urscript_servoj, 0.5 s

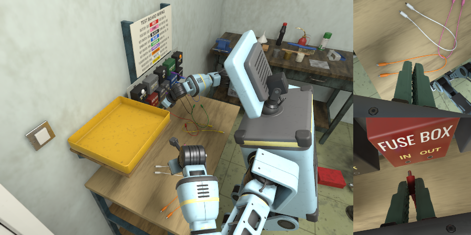R joints 115 24 -92 82 57 -68 63, 692 -113 170, 62 2 -79, 3 -100 0, 11. L joints 118 87 -64 140 -74 83 -164, 352 299 276, 34 -28 -90, -64 -77 0, 4. Torso joints 427. Base. Camera 143 738 981, 34 -67 -66, -89 -46 1
servoj([2.0039, 0.4199, -1.6007, 1.4268, 0.9961, -1.1943, 1.0950]) # right
rq_move(230) # right
servoj([2.0617, 1.5258, -1.1250, 2.4456, -1.2938, 1.4470, -2.8636]) # left
rq_move(247) # left
set_torso([0.427])
set_base([0.000, 0.000, 0.0000])

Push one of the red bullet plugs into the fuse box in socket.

servoj([2.0080, 0.3730, -1.6120, 1.3098, 1.0137, -1.1507, 1.0461]) # right
rq_move(255) # right
servoj([2.0608, 1.5234, -1.1260, 2.4425, -1.2951, 1.4470, -2.8646]) # left
rq_move(239) # left
set_base([0.000, 0.000, -0.0002])
